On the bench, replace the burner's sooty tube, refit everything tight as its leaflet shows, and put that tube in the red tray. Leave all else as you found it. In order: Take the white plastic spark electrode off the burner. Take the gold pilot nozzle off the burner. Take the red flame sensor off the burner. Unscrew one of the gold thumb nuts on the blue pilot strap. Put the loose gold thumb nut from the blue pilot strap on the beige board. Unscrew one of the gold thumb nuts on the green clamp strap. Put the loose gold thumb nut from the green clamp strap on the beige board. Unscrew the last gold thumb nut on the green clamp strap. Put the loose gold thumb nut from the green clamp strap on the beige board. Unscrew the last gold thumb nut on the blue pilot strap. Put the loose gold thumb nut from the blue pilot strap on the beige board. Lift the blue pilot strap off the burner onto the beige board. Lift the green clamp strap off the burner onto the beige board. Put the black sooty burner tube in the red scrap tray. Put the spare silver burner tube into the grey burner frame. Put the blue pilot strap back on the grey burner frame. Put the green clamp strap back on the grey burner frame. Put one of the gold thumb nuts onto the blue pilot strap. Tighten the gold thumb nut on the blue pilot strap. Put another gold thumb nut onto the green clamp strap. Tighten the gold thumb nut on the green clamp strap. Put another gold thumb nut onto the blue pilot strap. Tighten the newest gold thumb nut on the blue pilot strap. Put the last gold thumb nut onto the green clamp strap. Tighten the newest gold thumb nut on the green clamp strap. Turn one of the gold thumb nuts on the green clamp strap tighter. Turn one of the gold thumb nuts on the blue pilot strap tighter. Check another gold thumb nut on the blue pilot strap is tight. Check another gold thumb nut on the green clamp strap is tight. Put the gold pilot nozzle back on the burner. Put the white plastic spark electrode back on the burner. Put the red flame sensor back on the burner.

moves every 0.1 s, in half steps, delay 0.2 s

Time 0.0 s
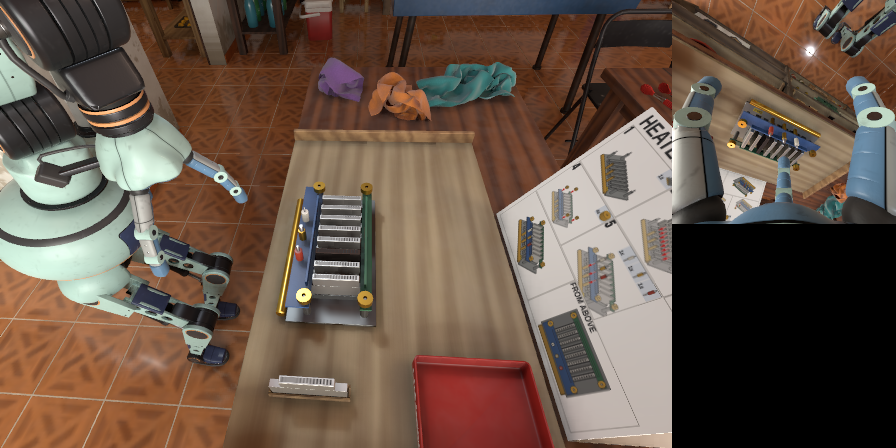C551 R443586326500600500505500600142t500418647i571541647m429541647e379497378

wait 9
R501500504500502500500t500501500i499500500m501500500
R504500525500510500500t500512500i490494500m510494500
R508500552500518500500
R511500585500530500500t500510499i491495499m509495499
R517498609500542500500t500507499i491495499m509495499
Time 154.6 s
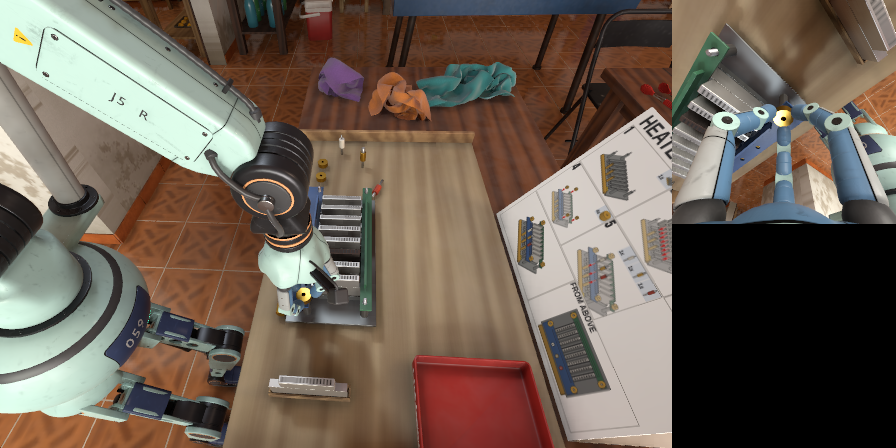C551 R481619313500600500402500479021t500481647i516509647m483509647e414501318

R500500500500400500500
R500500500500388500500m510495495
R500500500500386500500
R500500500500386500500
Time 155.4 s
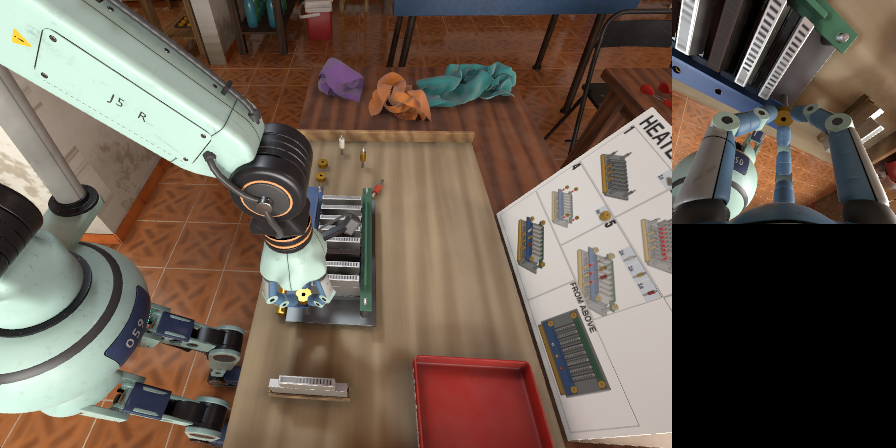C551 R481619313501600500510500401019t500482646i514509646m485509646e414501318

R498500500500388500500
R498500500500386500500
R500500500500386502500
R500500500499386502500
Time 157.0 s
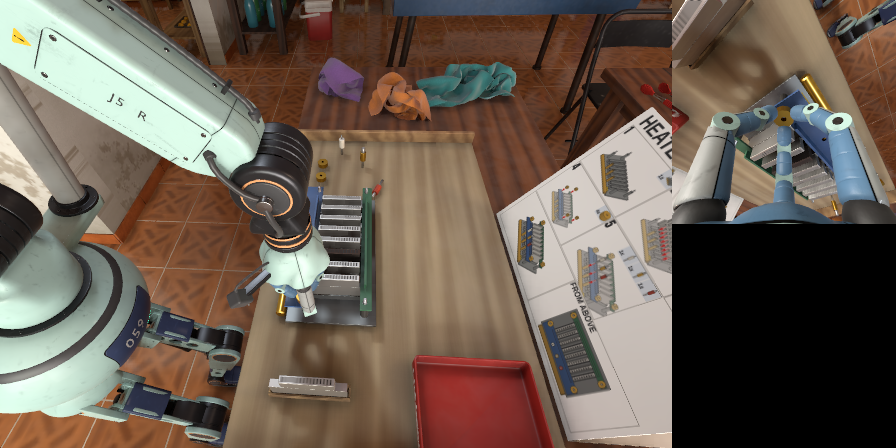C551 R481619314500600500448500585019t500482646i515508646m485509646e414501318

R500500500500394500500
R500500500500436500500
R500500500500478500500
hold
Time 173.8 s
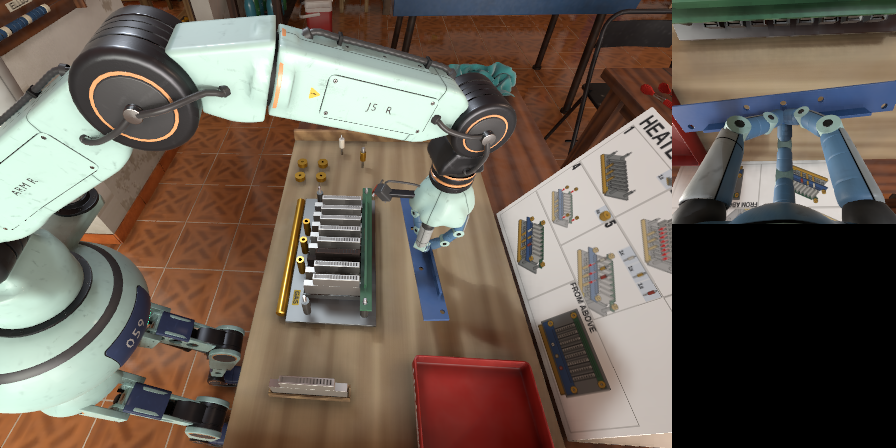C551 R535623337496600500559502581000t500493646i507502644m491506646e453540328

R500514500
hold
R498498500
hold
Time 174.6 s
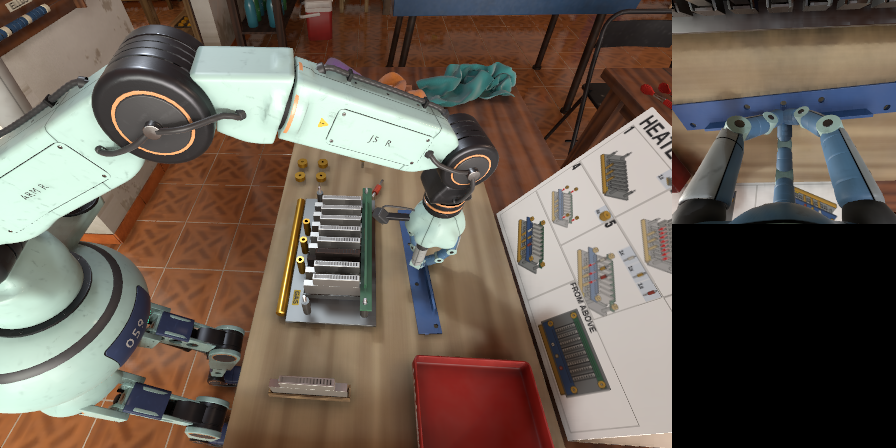C551 R535634337497600500559501581000t500493646i507502644m491506646e455543328

Rt500497500i503502500m497502500
R500500500500502500500t500495500i504503500m496502500
R500498500500500500500t500492500i507505501m494503500
R500496500500498500500t500493500i508507502m496502500
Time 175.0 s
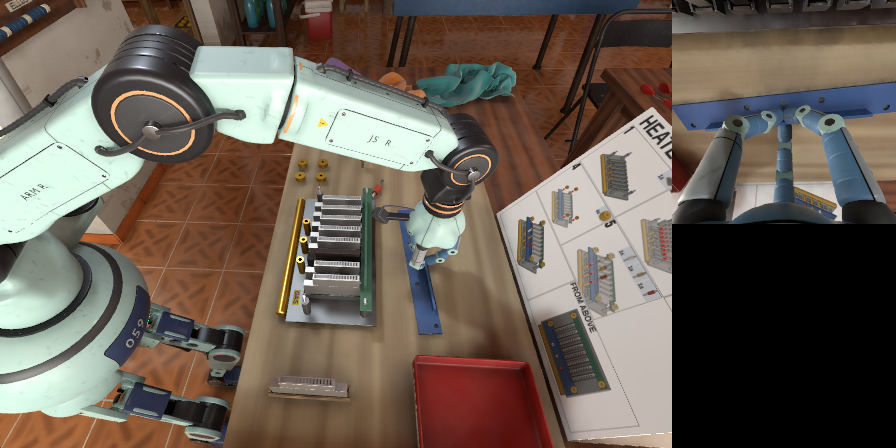C551 R535634337497600500559501581006t500490646i509503644m489508647e455543328

R500488500i504504502m497501500
R500476500
R500458500500502500500m500499500
R496442501500508500500
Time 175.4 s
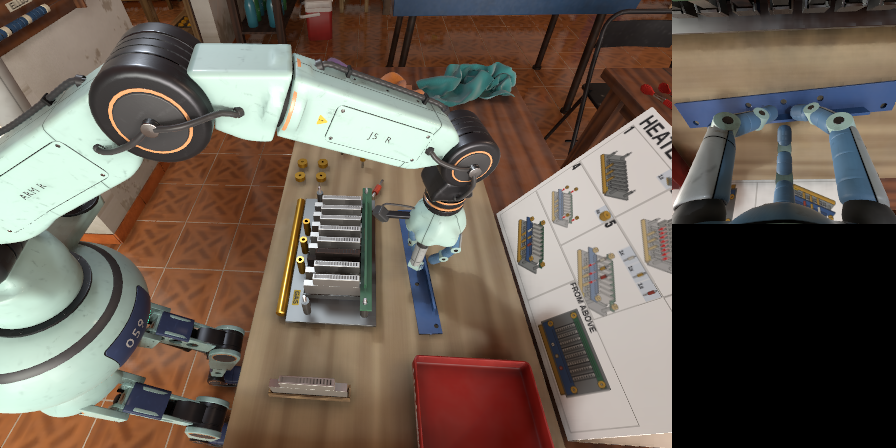C551 R535632337497600500558501581020t500483646i516509646m485510647e454542328

R478424503500538500500
R455416509498572499500
R422440517498594499500
R396474523500604498500
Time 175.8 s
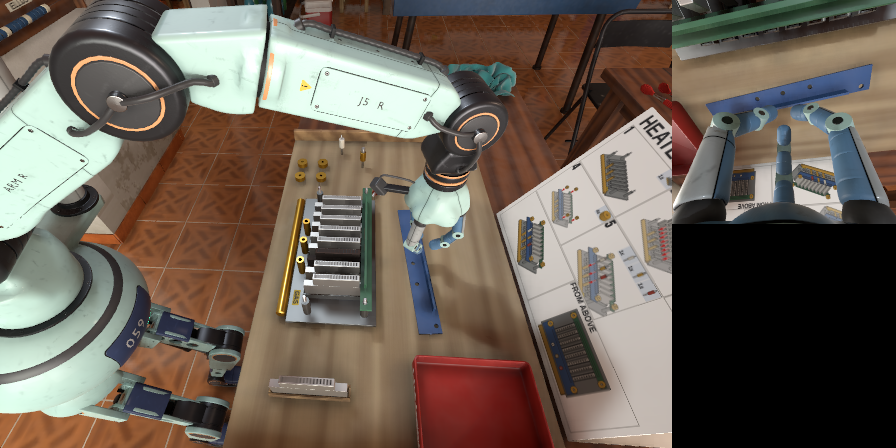C551 R532618338498600500574501568019t500483646i515509646m485509647e451535328

R402504521500590498500
R425522514500568500500
R461532507500538500500
R488534503
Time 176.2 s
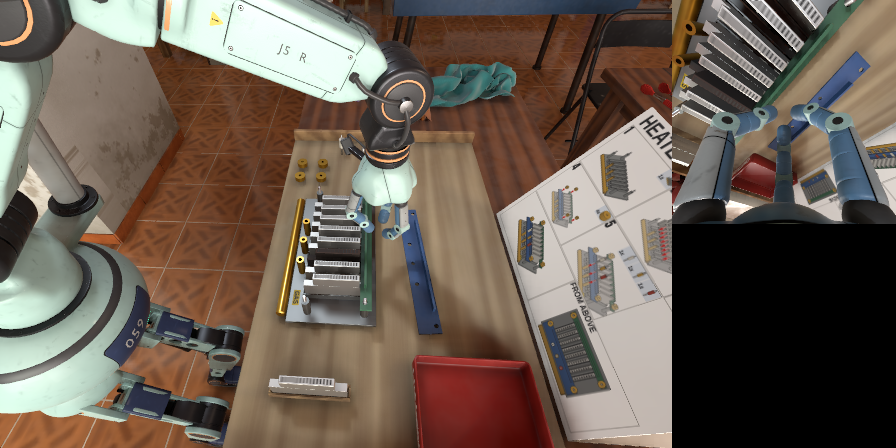C551 R512613342500600500600500505019t500483646i515509646m485509647e435516328

R500528500
R502522500
R500512500t500499501
hold
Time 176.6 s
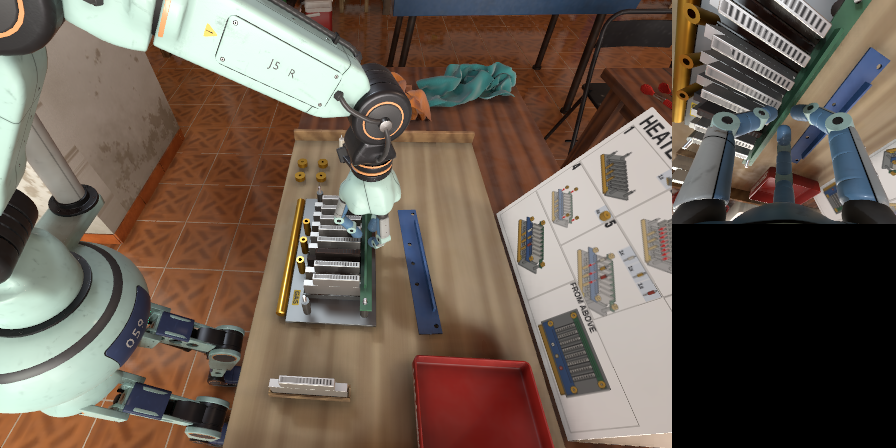C551 R508620343500600500600500494019t500483646i515509646m485509647e433515328

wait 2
Rt500505500i496498500m504497500
Rt500506500
Rt500506500i496498500m505497500
Rt500506500i495498500m505497500
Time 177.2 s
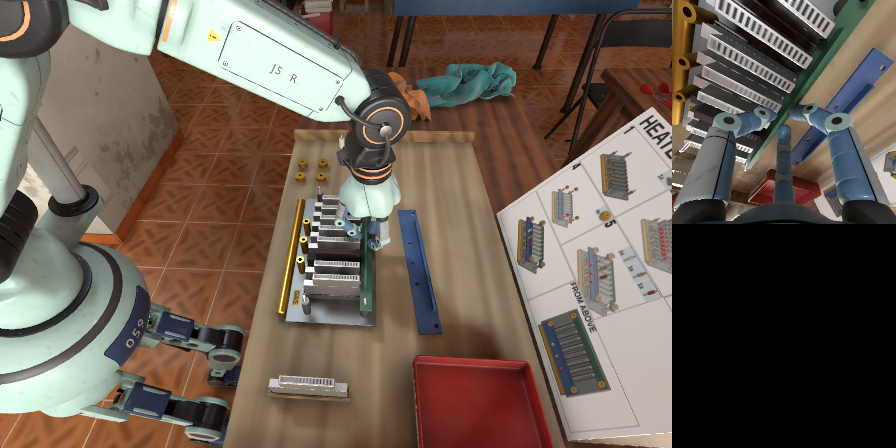C551 R508621343500600500600500494016t500484647i514508647m486508647e434516328

Rt500506500i495497500m505497500
Rt500501499m501500499
Ri495496500
Ri494496499
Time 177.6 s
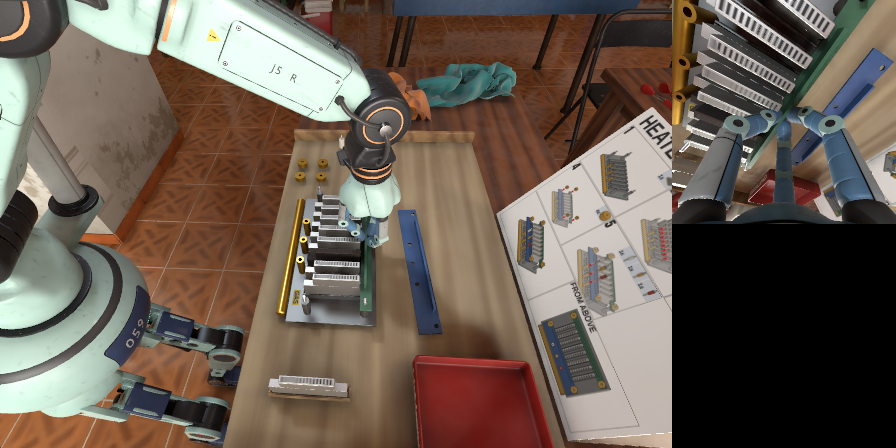C551 R508621343500600500600500494006t500489648i510506647m490506648e434516328

Rt500509497i492495495m509494496
Rt500515493i486491489m516490491
Rt500520490i482488484m521487486
Rm518488487
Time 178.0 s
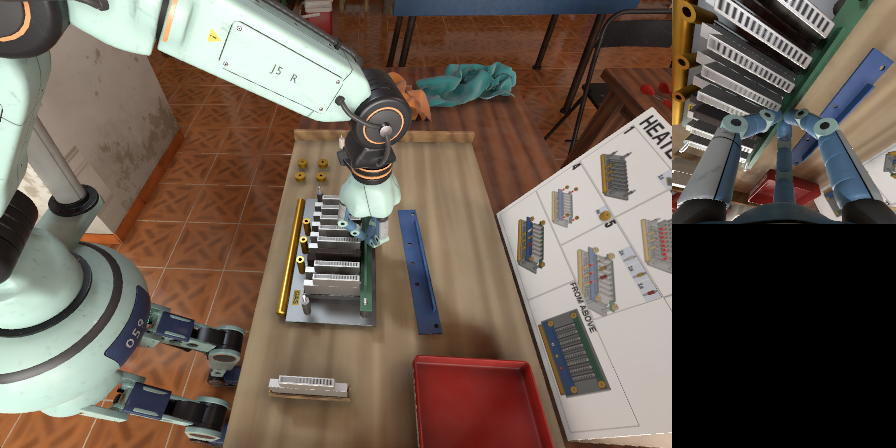C551 R508621343500600500600500494001t500490647i505505647m493505646e434516328

Ri483488486m518488487
Rt500517490i483488487
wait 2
R500488500
R500474500
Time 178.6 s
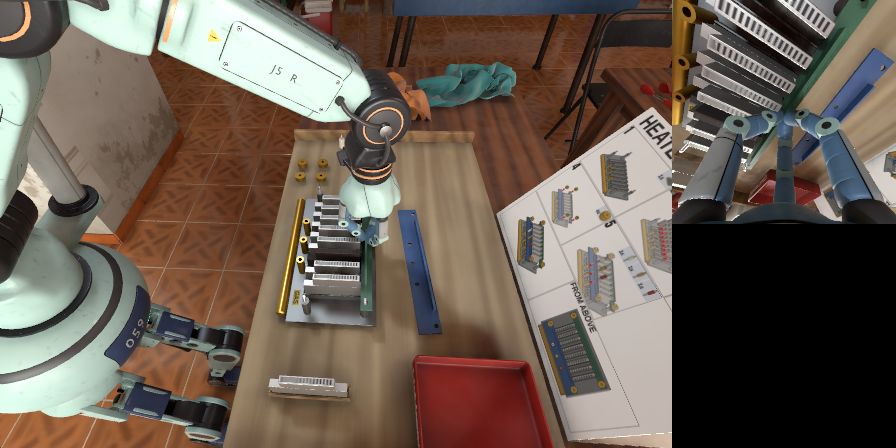C551 R508621343500600500600500494000t500491647i505505646m494505645e434516328

R500464500
R502462500
R513460495t500518490i483488486
R529466491500500502500
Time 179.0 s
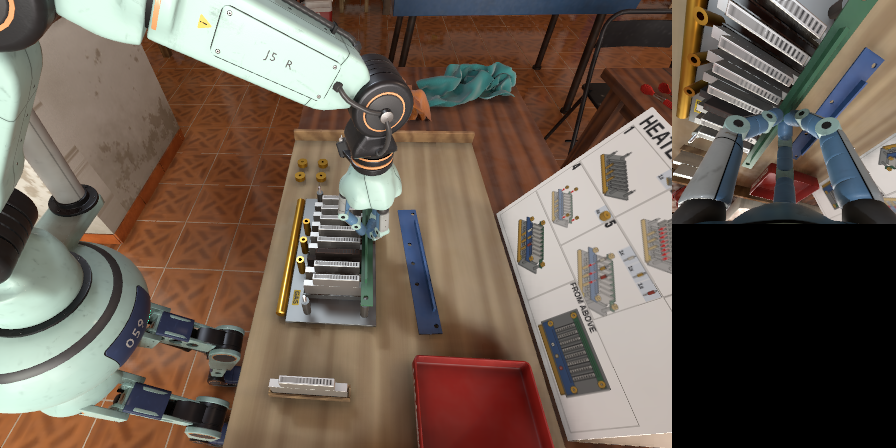C551 R509615343500600500600500494000t500491647i505505646m494505645e432514328

R548482484t500517490
R561498481500500502500
R554518483
R536538487
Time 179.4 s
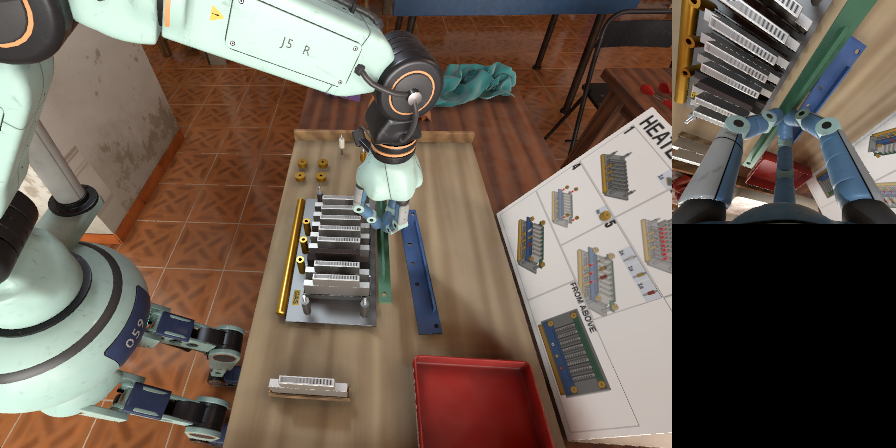C551 R516610340499600500600501494000t500491647i505505646m494505645e435516328

R518564496500500500500
R504584501
R500578500
R500558500
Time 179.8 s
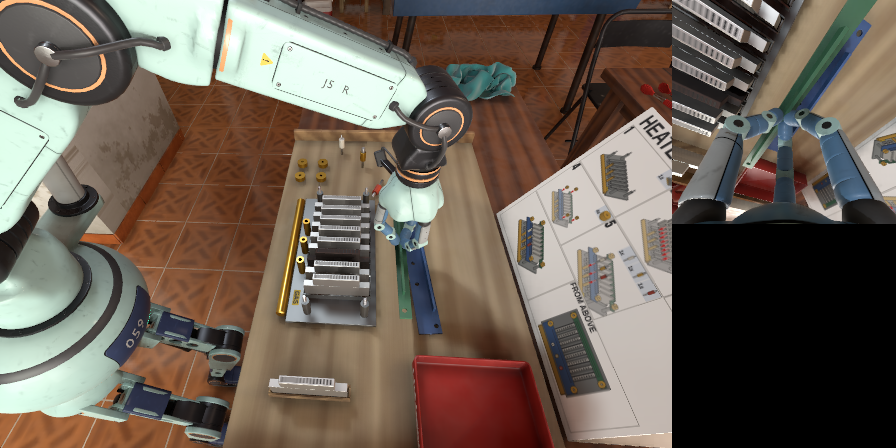C551 R523621338498600500600502494000t500491647i505505646m494505645e443525327

R500538500
R500522500
R498512500
hold
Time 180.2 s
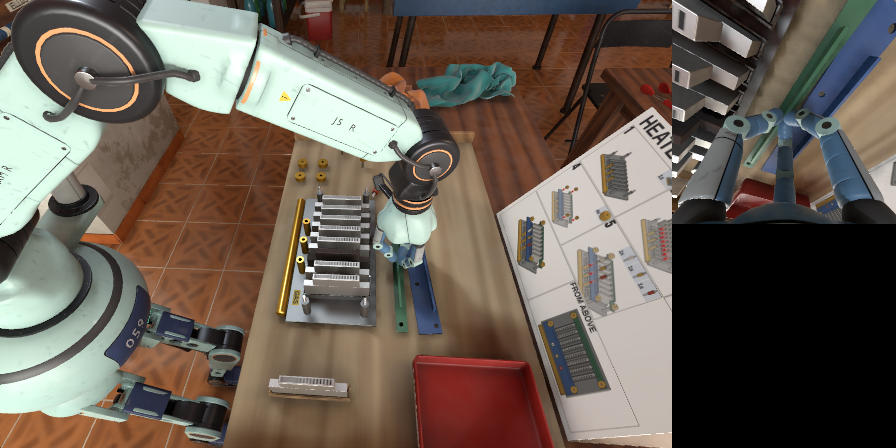C551 R523633338498600500600502494000t500491647i505505646m494505645e447531328

R500502500
hold
R500500500
hold
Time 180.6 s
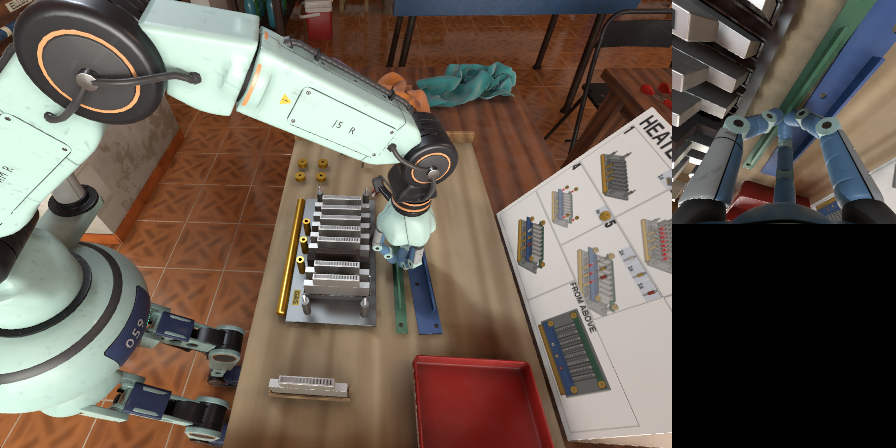C551 R523633338499600500600501494000t500491647i505505646m494505645e447531328

hold
hold
R500498500
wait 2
Rm517488487
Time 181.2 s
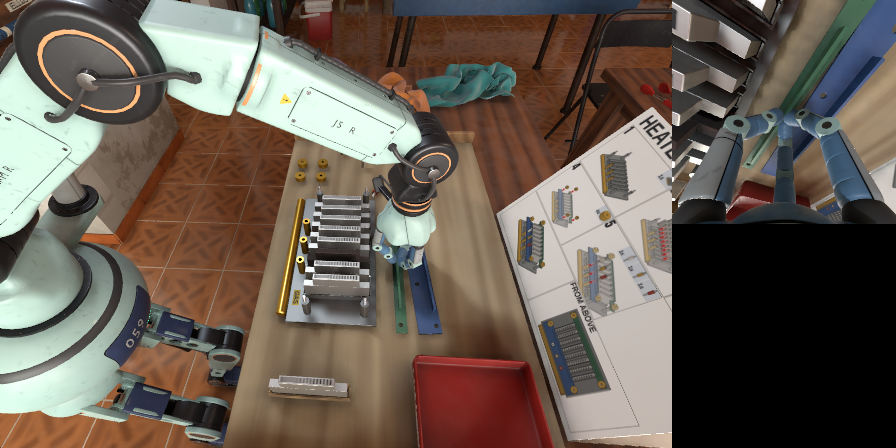C551 R523633338498600500600502494000t500491647i505505646m494505645e447531328

Rt500516491i485488487m515488488
R500502500t500508496i493494495m507494495
R500502500500498500500t500499500i502500500m498500500
Rt500498500i504501500m495501500
R500502500500502500500t500496500i506502500m494502500
Rt500493499i510504500m491504500
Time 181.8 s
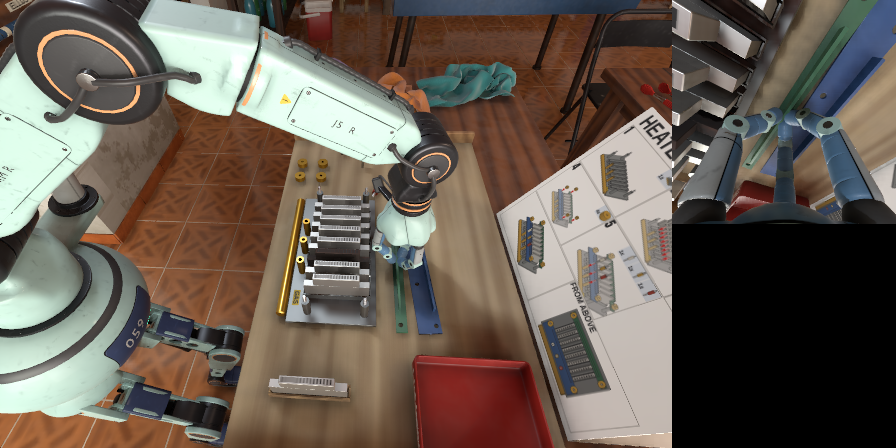C551 R523633338499600500600501495005t500488647i507506646m493506645e448531328

R500500500500498500500t500493499m491503501
R500492500t500496500i505502501m495502502
R498482500500500500500t500499500m498500501
R498466500500502500500
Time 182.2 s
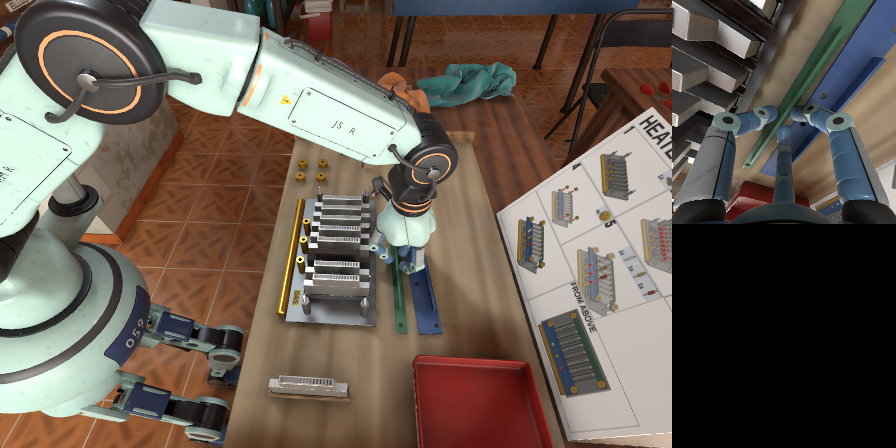C551 R523633338498600500600502495020t500482646i516509646m484509646e448531328

R500448500
R491432498498472500500
R477422497496426501500
R458430496496398501500i499499500m501500500
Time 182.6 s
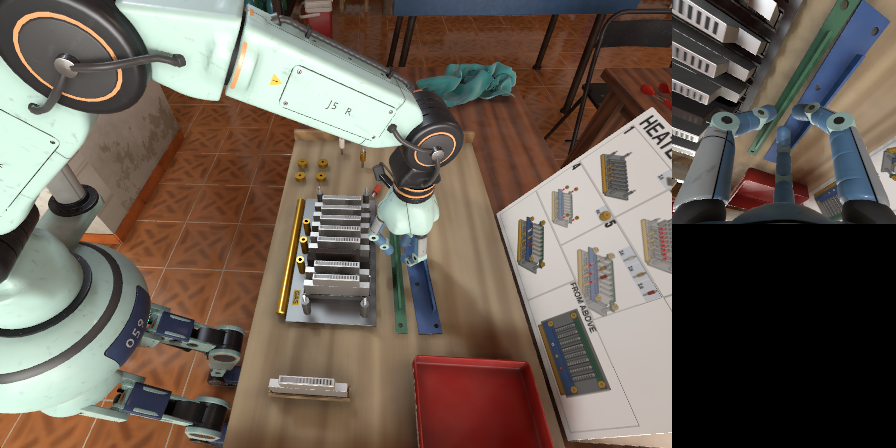C551 R522622338499600500600501502022t500482647i517510647m483509647e444526327

R437454495495390503500
R424478493495392505500
R420492491495390505500
R424508492495398505500
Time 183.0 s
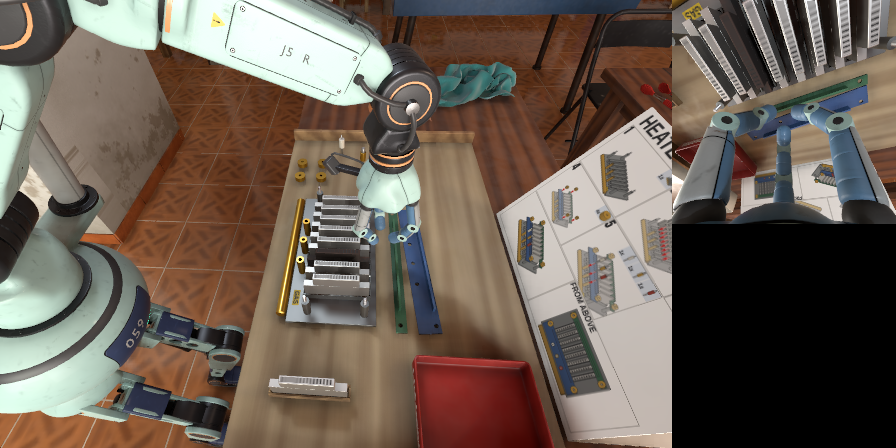C551 R512612337499600496575503566021t500482647i516509647m484509647e435517327

R430520492496408507500
R453528495498438507500
R481528498499474502500
R496526501
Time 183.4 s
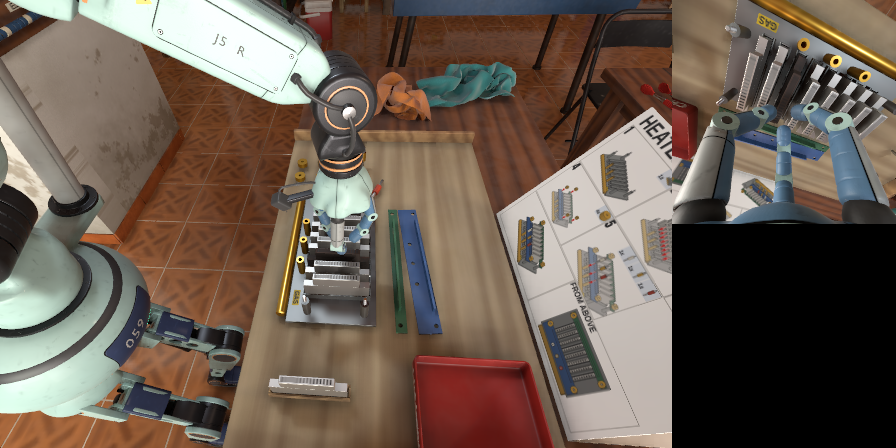C551 R496614335500600493512507599020t500482647i516509647m484509647e423507326

R500522500
R500516500
hold
hold
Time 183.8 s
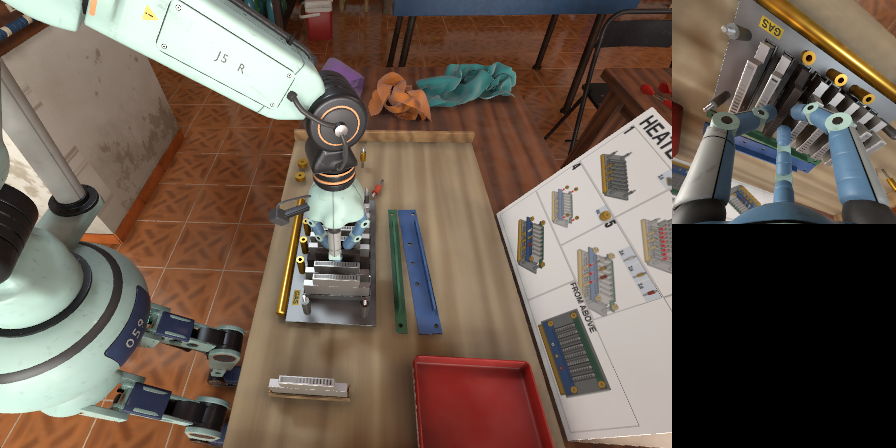C551 R495620335500600493507507600020t500482647i516509647m484509646e424508326

Rt500501500i499500500m501500500
Rt500505500i495498500m504498500
hold
Rt500499500i495497500m504497500
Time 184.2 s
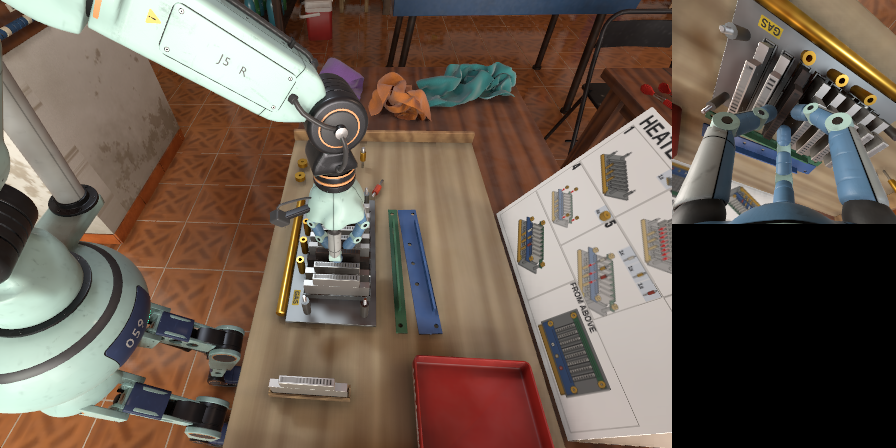C551 R495620335500600493507507600019t500482646i515509647m485509647e425508326

Rt500499500i495496500m499500500
Ri495496499
Ri494496499
Ri494495499m499500500
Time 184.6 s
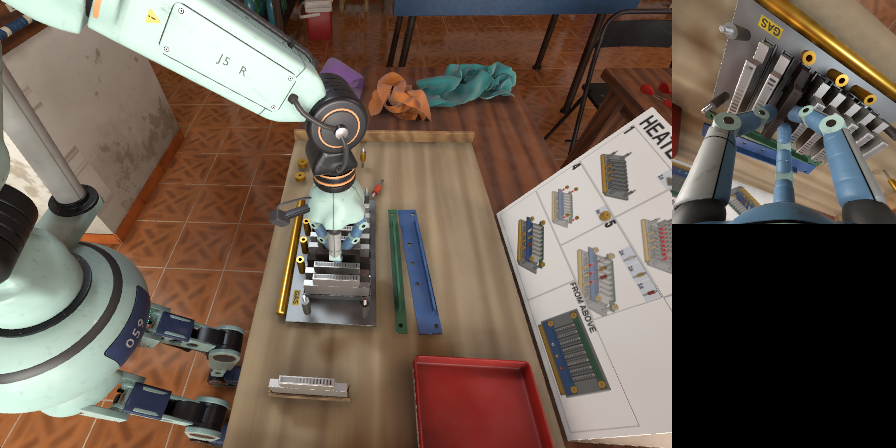C551 R495620335500600493507507600014t500482647i510507648m487508647e425508326

Rt500505498i495496497m504497498
Rt500510496i490493493m511494495
Rt500515493i485490488m516491491
Rt500515493i486489489m514492492
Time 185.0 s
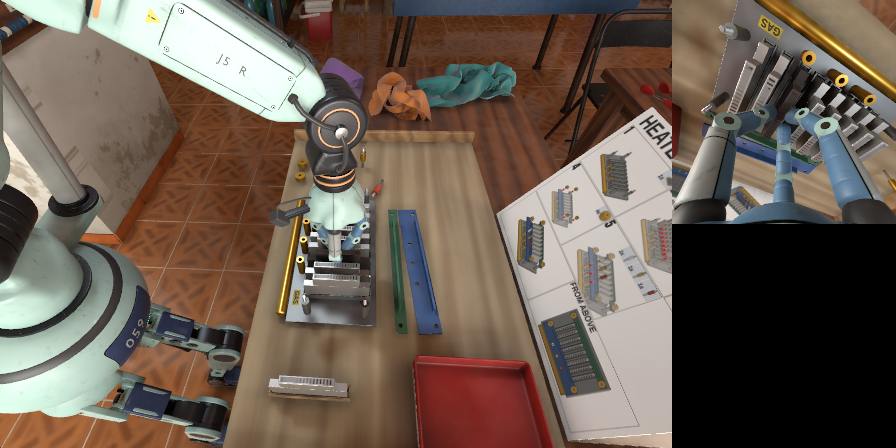C551 R495620335500600493507507600009t500483647i505506647m489506645e425508326

hold
hold
R500488500
R500476500
R500462500
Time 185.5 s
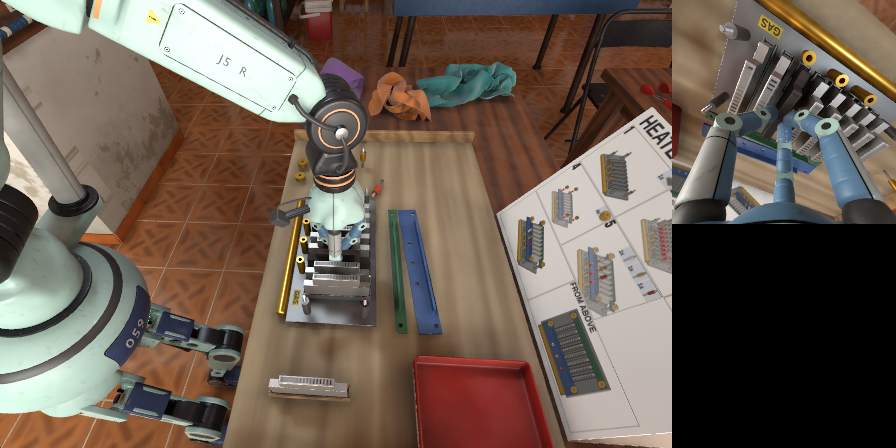C551 R495620335500600493507507600006t500484647i504506645m492506644e424508326

R500452500
R500440500
R501436496
R517448477
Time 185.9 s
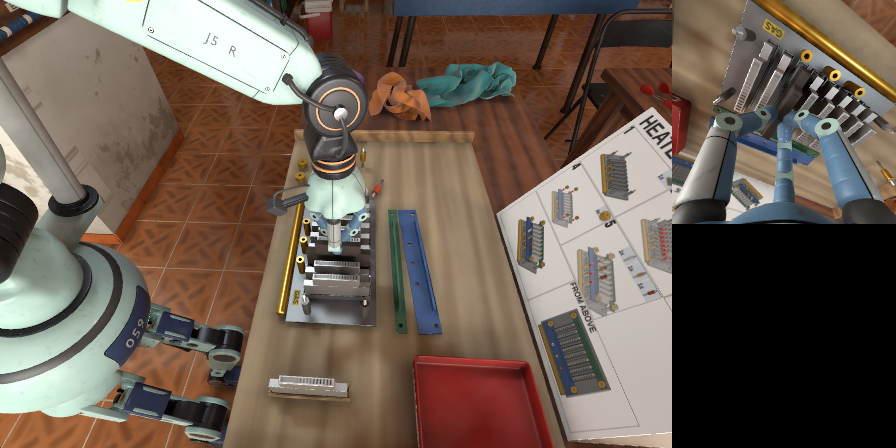C551 R495612335500600493507507600006t500484647i504506645m492506644e421506326

R536470454
R557486431
R571492411
R577496401
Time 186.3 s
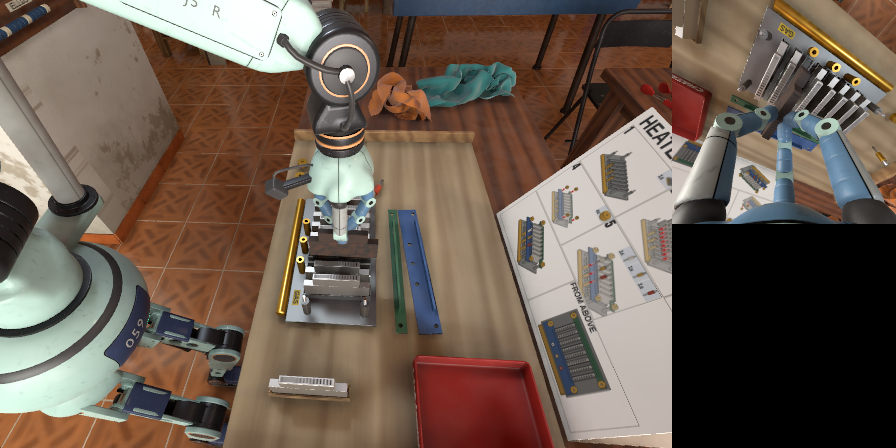C551 R499601330500600493507507600006t500484647i504506645m492506644e420505324

R577500401
R577500401
R579500401498502499500
R579504401
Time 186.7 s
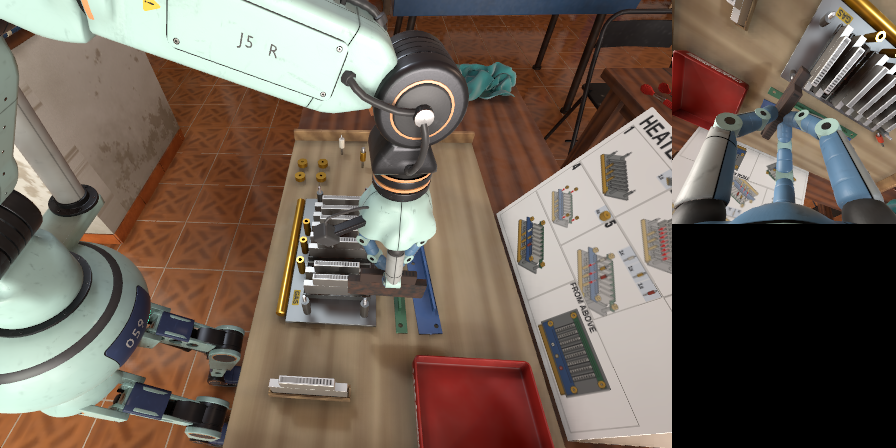C551 R515600310499600493507507600006t500484647i504506645m492506644e432514318

R576510404
R568522414
R562532423
R546538444497500497500
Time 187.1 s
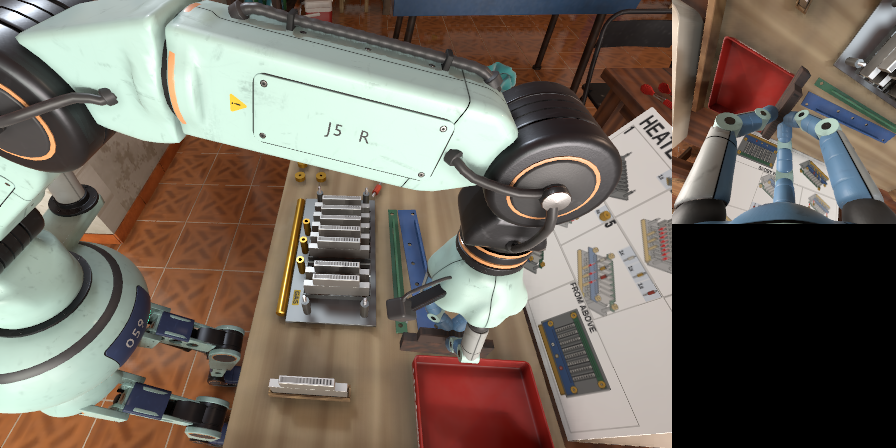C551 R532601288499600493508507599006t500484647i504506645m492506644e447532308

R526544469
R511534487499500496500
hold
R502502500i488489491
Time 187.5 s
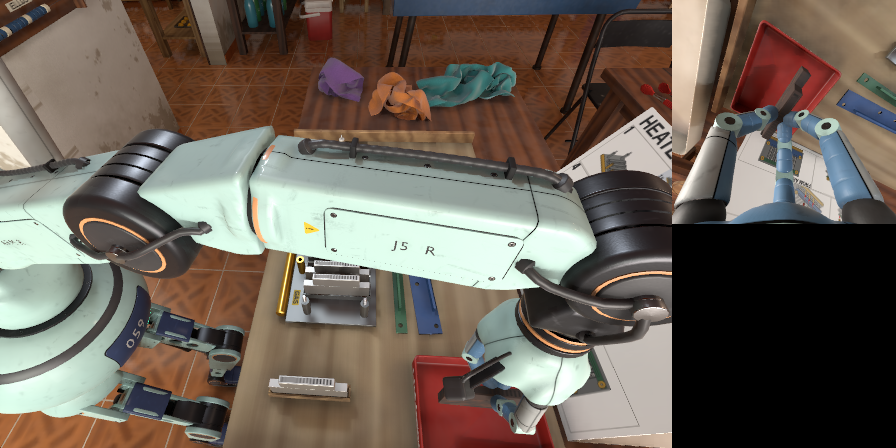C551 R542609275500600492508508599006t500484647i504506645m492506644e458554300

hold
hold
R502508500
R504520501
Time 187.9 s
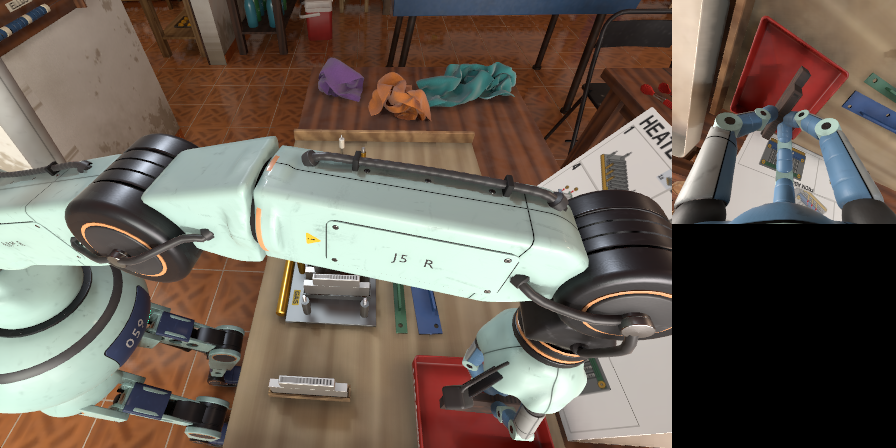C551 R543611275501600492508508599006t500484647i504506645m492506644e457554300

R506532501
R504540499500500502500
R500538500
R500528500
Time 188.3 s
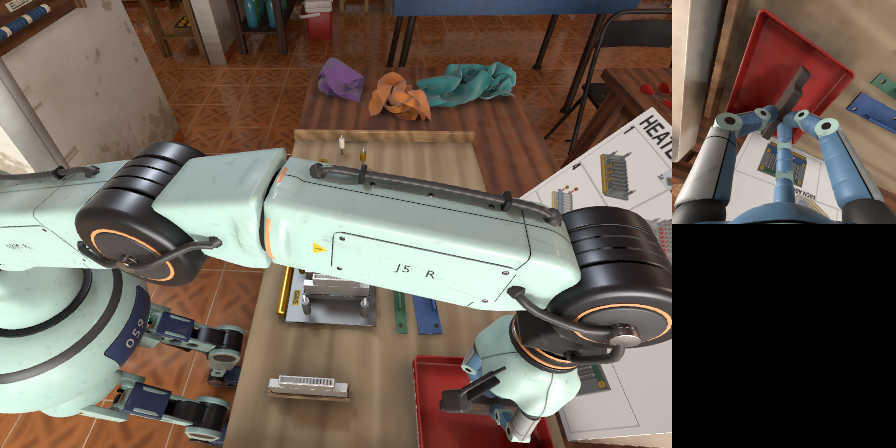C551 R543617275501600492508508599006t500484647i504506645m492506644e458556300

R500512500
hold
hold
hold
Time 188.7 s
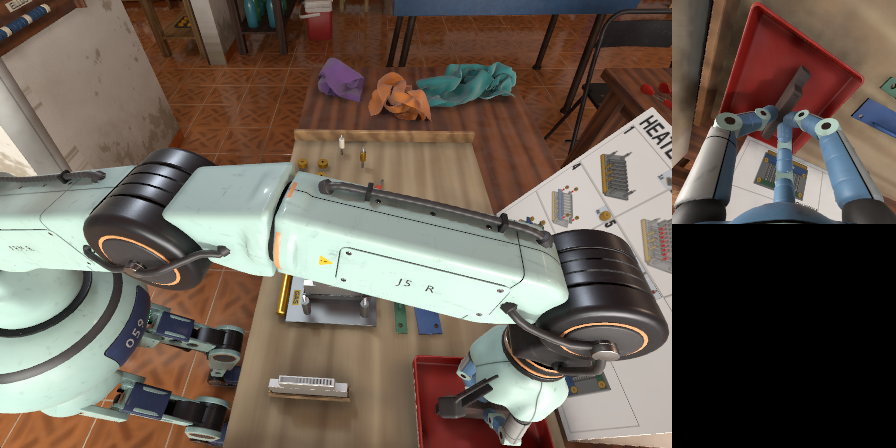C551 R543622275500600493508507599006t500484647i504506645m492506644e459558300

Rt500507497i495494496m505496497
Rt500499500i501500500m499500500
Rt500498500i502501500m498501500
R500502500500500502500t500496500i504502500m496502500
Rt500490499i516508500m490505501
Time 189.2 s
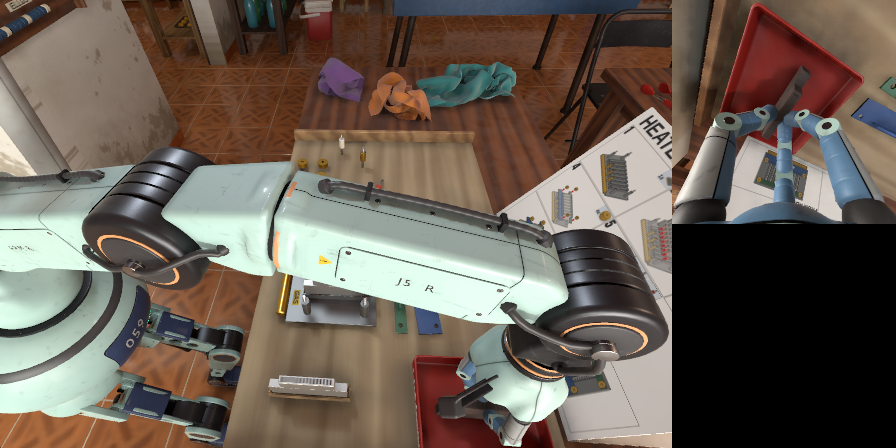C551 R543621275501600493508507599008t500482647i505506646m491506645e459557300

R500500500t500490499i518508500m490505501
Rt500496500i513505501m492504502
Rt500501500i506501501m495502501
R500494500i501499501m497501501
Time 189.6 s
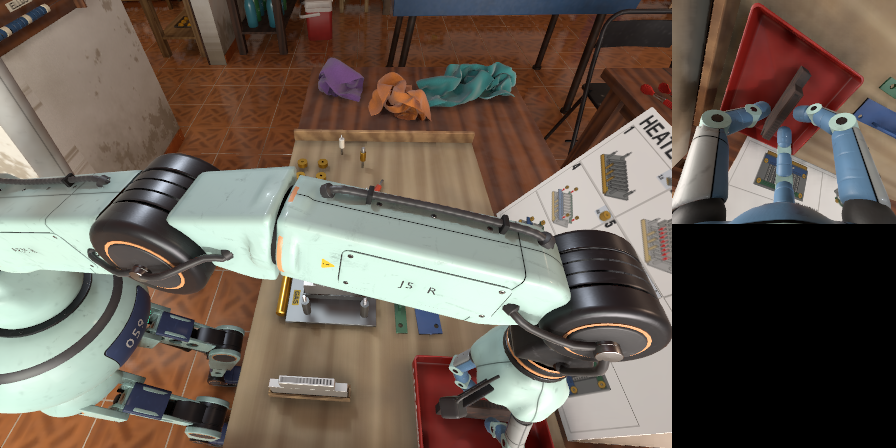C551 R543622275500600493508507599031t500472646i519513646m482511645e459559300

R500484500500500498500
R500470500
R498458500499500496500
R482460502500500498500
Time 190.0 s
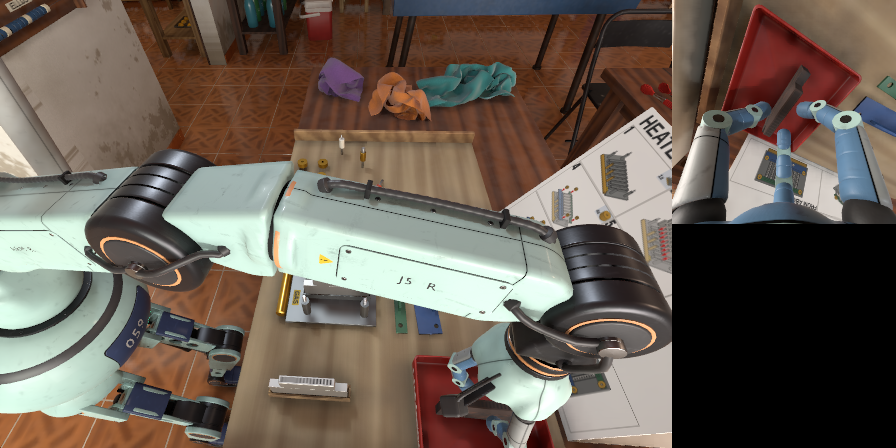C551 R543619275500600493508507599034t500474647i522513647m479512646e459558300

R454466505500498502500
R426478510501498504500
R406488512
R393496516500498502500
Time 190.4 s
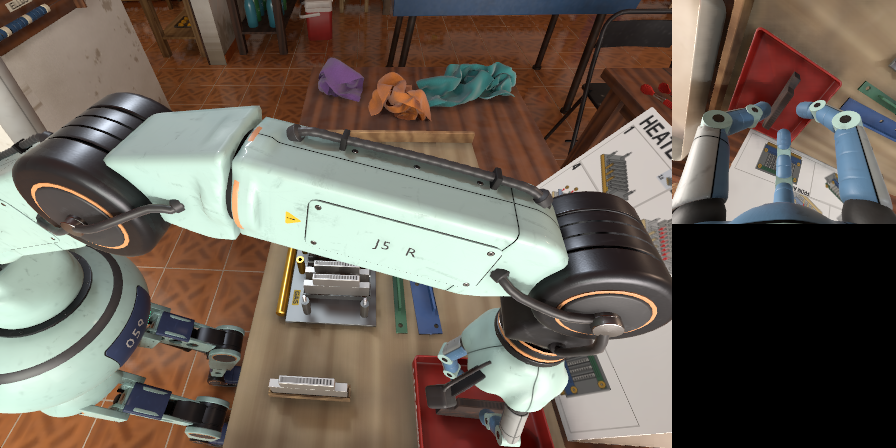C551 R534611276501600493507507599034t500474646i521513647m479512647e450538302

R379500517500496502500
R370500517
R366500518501498504500
R371502519501496504500
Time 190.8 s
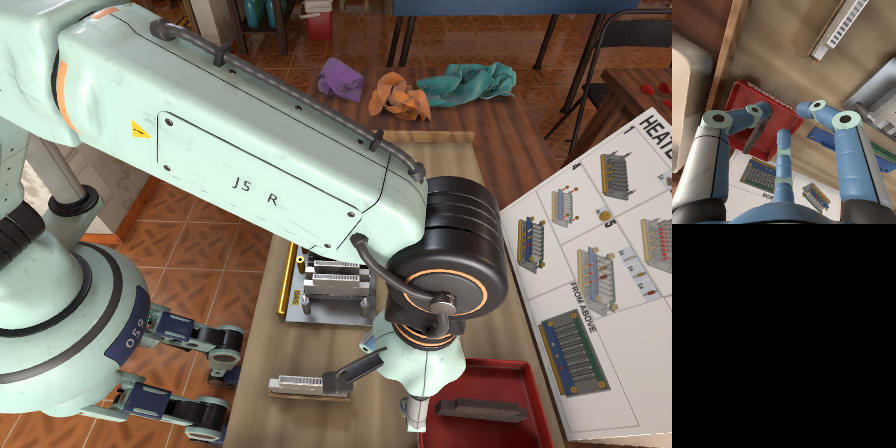C551 R509610279501600492505508600034t500474646i522513647m479512647e431514307

R393504516
R420506511
R458514506
R488520501
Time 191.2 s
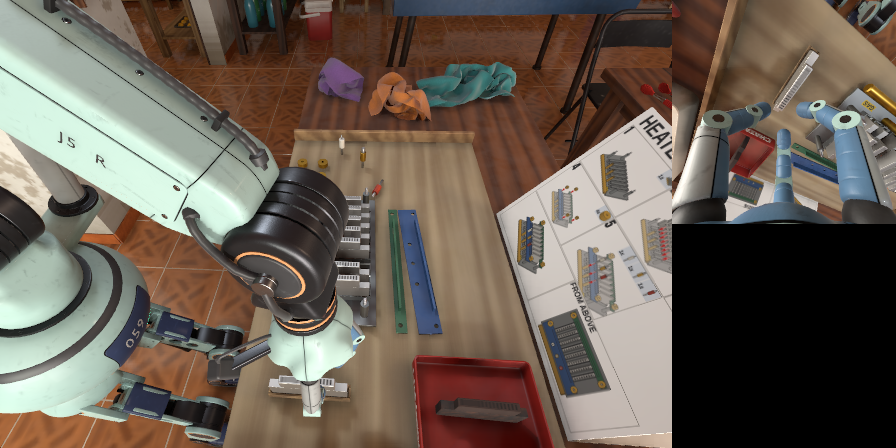C551 R487611283501600493503507600034t500474646i522513647m479512647e417504310

hold
R502504500
hold
R500500500
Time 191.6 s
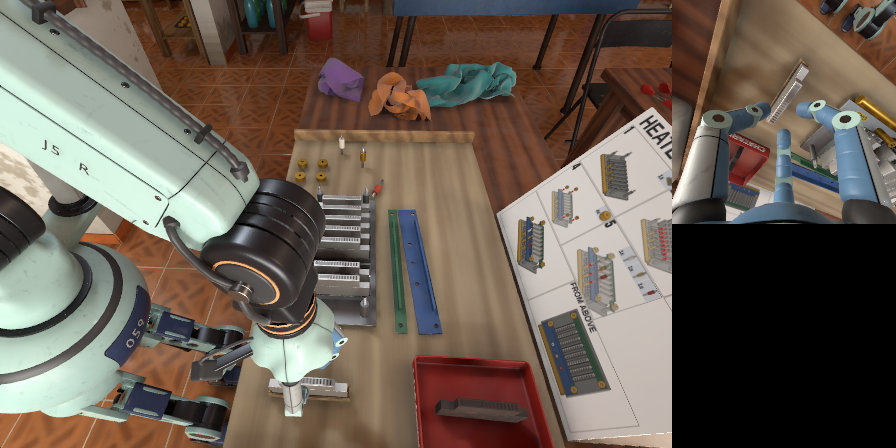C551 R483613283500600493503507600034t500474646i522513647m479512647e415503311

R500504500
R500516500500504500500
R500528502500508500500
R500538502
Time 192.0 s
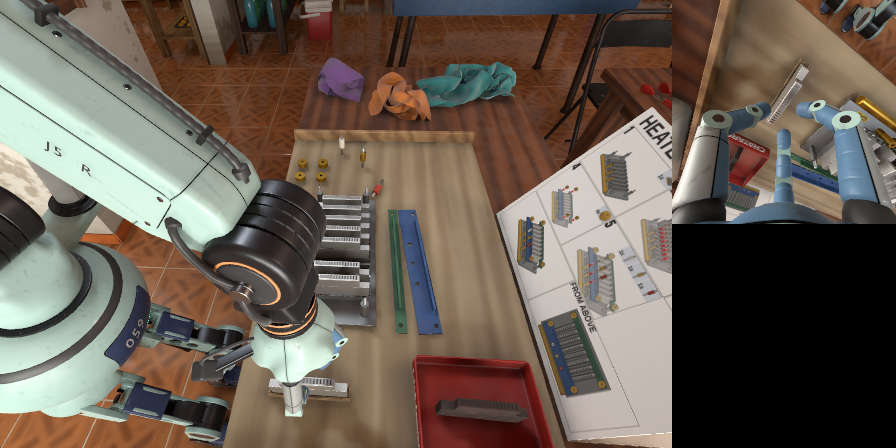C551 R483614283500600493504507600034t500474646i522512647m479512647e415503311

R502540500
R500526500
hold
hold
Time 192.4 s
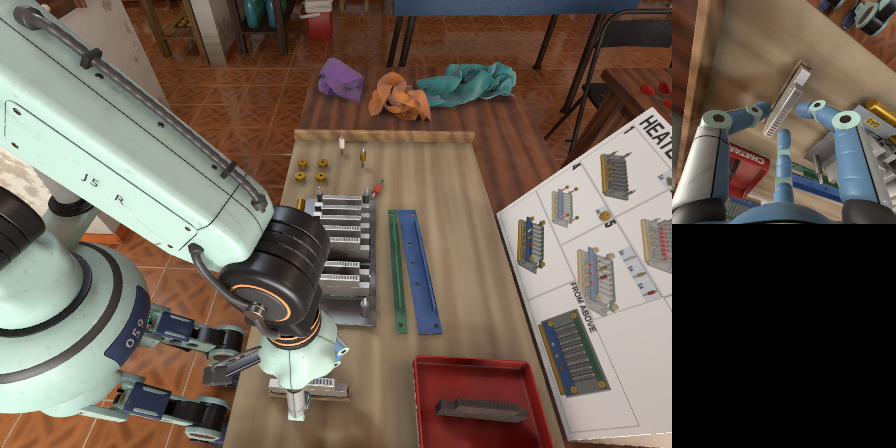C551 R484622283499600493507507600034t500474646i522513647m479512647e419505310

hold
Rt500505500i495497500m504498500
hold
Rt500505500i495497500m504498500
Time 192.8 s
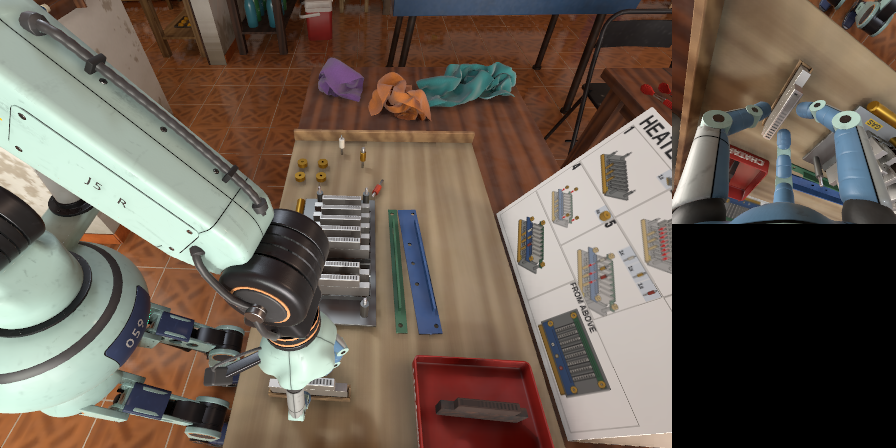C551 R483622283500600493507507600034t500475646i521512647m479512647e419505310

Rt500505500i495497500m504498500
Rt500505500i495497500m504498500
Rt500505500i495497500m504497500
Rt500505500i495497500m504497500
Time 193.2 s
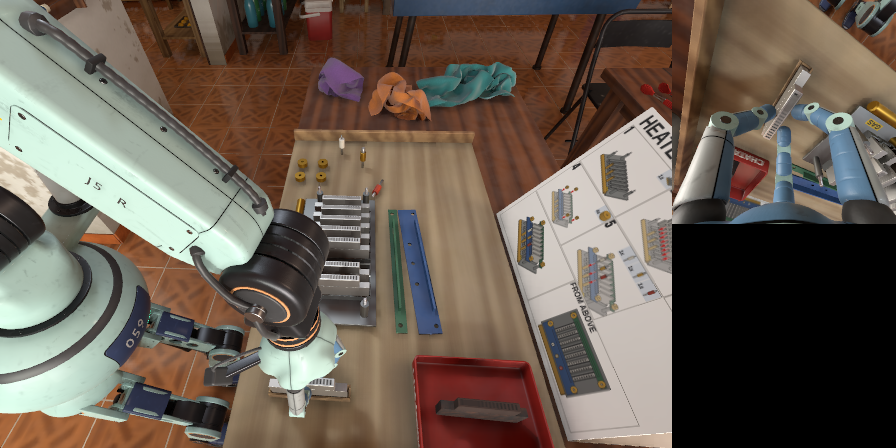C551 R483622283500600493507507600021t500482647i515509647m484510647e419505310

Rt500499500i494496499m505497500
Ri494496499m500500499
Rt500499499i494495499m499500499
Rt500501499i494496499
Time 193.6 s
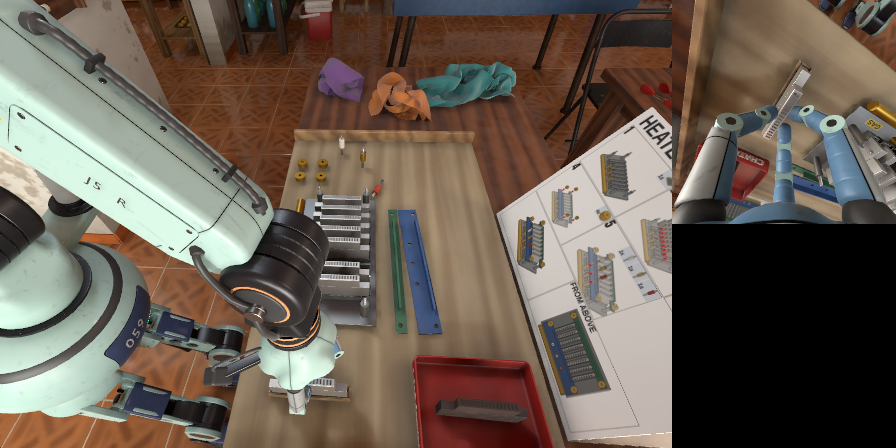C551 R483622283500600493507507600014t500482647i511507648m488507647e419505310

Rt500503499i498498498m502499500
Rt500508497i492494494m509495496
Rt500513494i487491490m514492492
Rt500515493i485489489m515491491
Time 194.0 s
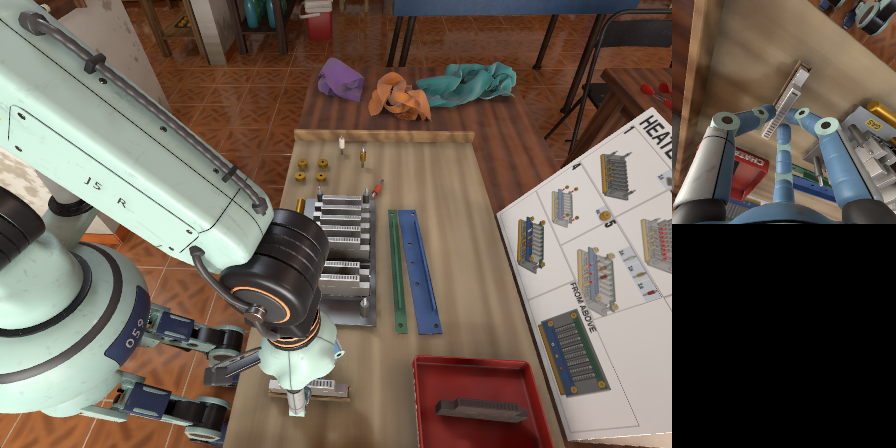C551 R483622283500600493507507600010t500482647i506506646m489507646e419505310

Rm512493493
hold
Rt500513494
hold
